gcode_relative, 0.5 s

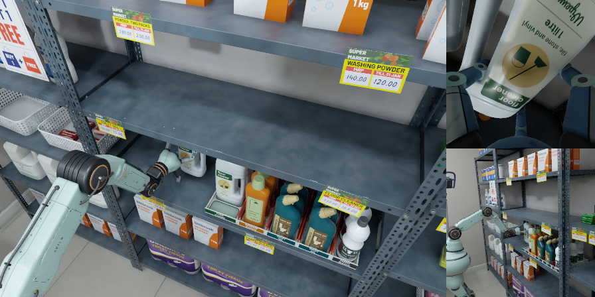R 786 -8 164, 99 -12 0, 12 99 1, 100, tips 0 -60 145, 47 34 146, -47 29 147. Base. Camera -35 -557 1071, 66 30 -69, 42 -91 0

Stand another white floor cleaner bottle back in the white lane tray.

G91 G1 X-90.7 Y-67.7 Z16.2 A0.0 B0.0 C0.0 S85.4
